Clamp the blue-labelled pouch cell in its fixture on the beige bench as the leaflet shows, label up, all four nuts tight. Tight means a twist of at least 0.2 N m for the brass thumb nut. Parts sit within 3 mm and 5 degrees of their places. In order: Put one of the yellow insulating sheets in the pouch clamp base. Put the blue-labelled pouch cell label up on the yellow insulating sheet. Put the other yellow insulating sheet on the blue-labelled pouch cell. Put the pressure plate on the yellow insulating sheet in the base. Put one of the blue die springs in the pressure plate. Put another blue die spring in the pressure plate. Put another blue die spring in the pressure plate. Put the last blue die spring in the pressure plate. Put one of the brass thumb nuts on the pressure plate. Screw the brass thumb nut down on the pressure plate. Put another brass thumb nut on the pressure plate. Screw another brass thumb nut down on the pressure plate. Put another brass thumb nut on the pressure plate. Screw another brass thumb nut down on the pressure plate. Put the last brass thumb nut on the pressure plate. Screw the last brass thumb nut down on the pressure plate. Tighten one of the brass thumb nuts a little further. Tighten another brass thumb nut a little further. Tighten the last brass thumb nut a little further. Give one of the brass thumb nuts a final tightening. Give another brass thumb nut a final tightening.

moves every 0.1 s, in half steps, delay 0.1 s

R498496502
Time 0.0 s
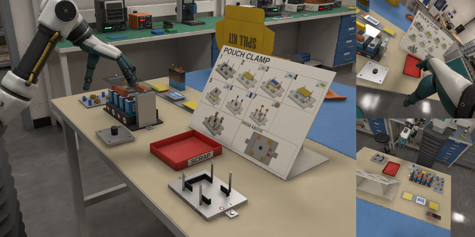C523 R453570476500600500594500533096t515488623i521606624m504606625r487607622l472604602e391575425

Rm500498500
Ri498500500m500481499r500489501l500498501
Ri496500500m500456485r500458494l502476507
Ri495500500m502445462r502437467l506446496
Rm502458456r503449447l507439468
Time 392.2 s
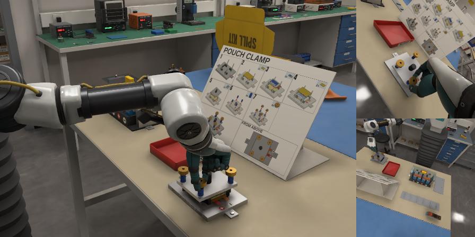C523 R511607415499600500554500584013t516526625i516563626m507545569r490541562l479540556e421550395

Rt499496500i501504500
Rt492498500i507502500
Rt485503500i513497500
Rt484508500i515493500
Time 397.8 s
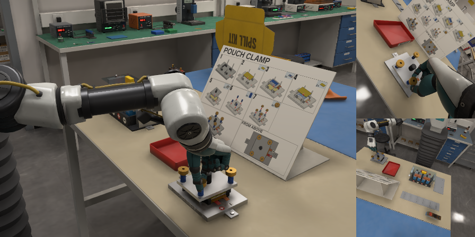C523 R511608415499600500554500584011t513527625i517562626m507545569r490541562l479540556e421550395

Rt503498500i498503500
Rt502496500i499506500
Rt500496500i500505500
Rt494498500i506503500
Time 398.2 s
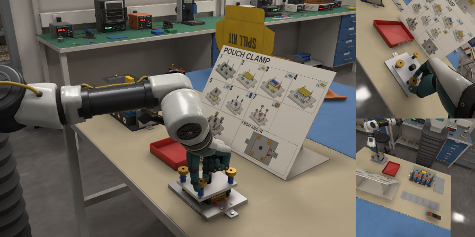C523 R511607415499600500554500584016t517524625i515565625m507545569r490541562l479540556e421550395

Rt487502500i512498500
Rt484506500i515494500
Rt488508500i511492500
Rt496509500i503491499
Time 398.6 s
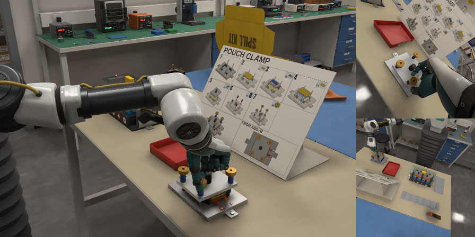C523 R511607415499600500554500584013t502526625i529563626m507545569r490541562l479540556e421550395

Rt504510499i496490498
Rt508511499i493489497
Rt509506500i495493498
Rt509505500
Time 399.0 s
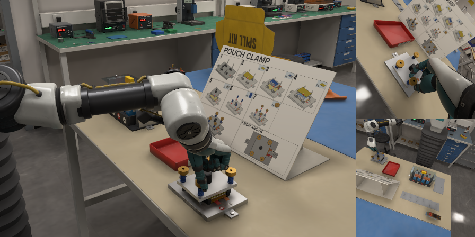C523 R511607415499600500554500584002t501534625i529557625m507545569r490541562l479540556e421550395

Rt509504499i495494497
Rt510505498i494494497
Rt511505498i493494497
Rt511506498i493494497
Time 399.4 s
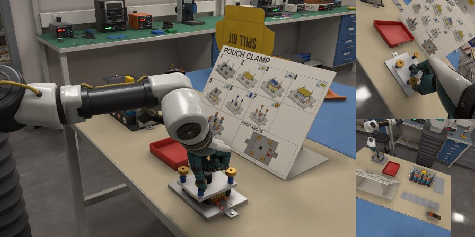C523 R511607415499600500554500584007t505530625i526559625m507545569r490541562l479540556e421550395

R496496500t511508498i493493497
Rt510509498i494492497
Rt509510497
Rt504499500i498501500
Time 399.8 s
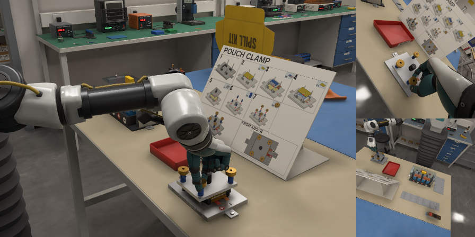C523 R511608415499600500554500584011t514527625i516562625m507545569r490541562l479540556e421550395

Rt502496499i499504500
Rt501495500i499505500
Rt496497500i503504500
Rt490500500i510500500
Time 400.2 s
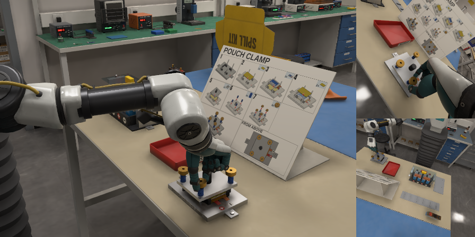C523 R511608415499600500554500584017t516523624i515566625m507545569r490541562l479540556e421550395

Rt484505500i515495500
Rt485508500i514492500
Rt493509500i507492500
Rt502510500i499491499
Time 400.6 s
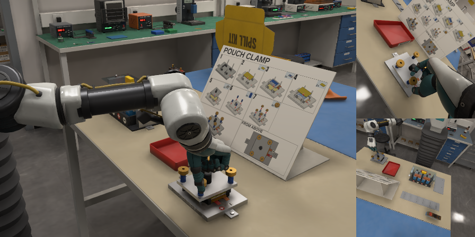C523 R511608415499600500554500584011t499527625i531561626m507545569r490541562l479540556e421550395

Rt508511499i494490497
Rt510507500i494492498
hold
Rt509504499i495494497
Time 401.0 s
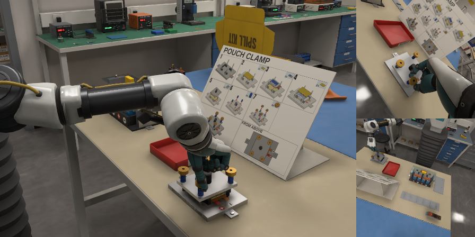C523 R511608415499600500554500584002t502533625i529557626m507545569r490541562l479540556e421550395

Rt509505499i494494497
Rt510505498i493494496
Rt510506498i492494497
Rt511507498i493493497
